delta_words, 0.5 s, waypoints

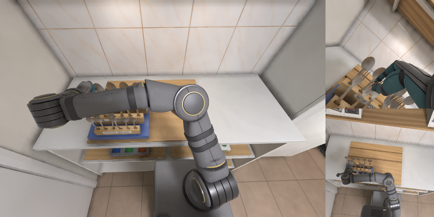R -268 366 330, -9 93 35, 5 -34 94, 0, tips 12 29 105, 14 45 106, 5 37 59. Base. Head -2 53. Camera 595, 0 80 60, 100 0 0

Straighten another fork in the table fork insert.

R left 1 up 1 near 1 tipaway 0 open 9t500495500i499509499m500500502 B500500500
